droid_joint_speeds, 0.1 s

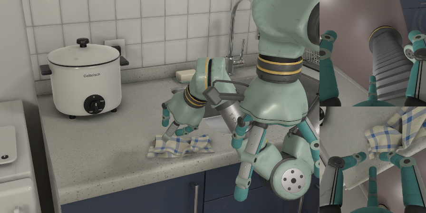R joints 35 -10 24 122 67 145 -42, 443 -420 939, 15 -56 -81, -21 78 -59, 31, tips 0 -24 147, 20 12 146, -20 12 146. L joints 107 10 -92 95 -109 110 -41, 452 -21 1075, 0 0 -100, 0 -100 0, 142, tips 0 82 147, 71 -41 147, -71 -41 147. Torso joints 375. Camera 784 371 1398, -33 -85 -41, -93 37 0

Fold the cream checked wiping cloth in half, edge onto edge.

[0.64, -0.04, 0.96, -0.11, -0.16, 0.03, -0.96, 0.78, 0.000, 0.000, 0.000, 0.000, 0.000, 0.000, 0.000, 0.000, 0.000, 0.00, 0.00, 0.00, 0.00, 0.00, 0.00, 0.00, 0.00, 0.000, 0.000, 0.000, 0.000, 0.000, 0.000, 0.000, 0.000, 0.000, 0.000]
